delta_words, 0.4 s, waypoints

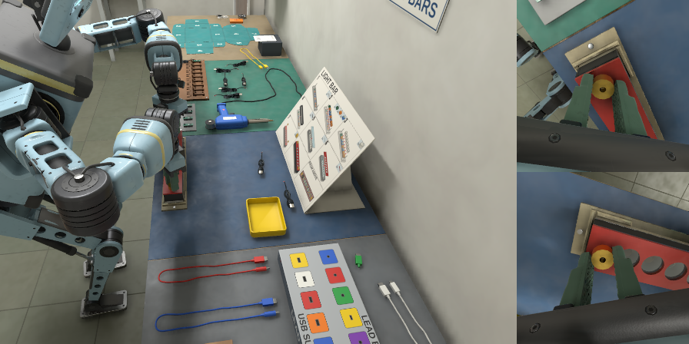R -219 698 733, 0 100 0, -63 0 78, 23. L -265 700 1008, 0 100 0, 86 0 -51, 23. Base. Camera 770, 3 66 75, 100 -4 0

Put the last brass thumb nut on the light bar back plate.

R down 2 away 1 cw 52 close 10 L right 1 down 1 cw 51 close 10 B500500500
